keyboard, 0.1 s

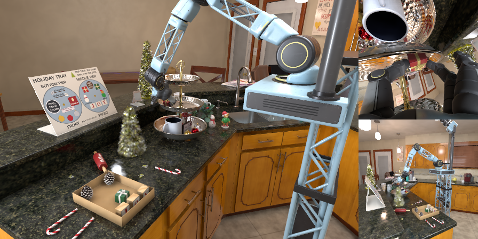R -69 423 1461, 20 67 72, -81 -29 50, 41, tips 0 -34 176, 30 94 177, 0 31 178, -30 95 176. Base. Camera 681, 1 35 94, 100 -1 0

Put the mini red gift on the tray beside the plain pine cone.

> thumb 0 -2 0 middle 0 2 0
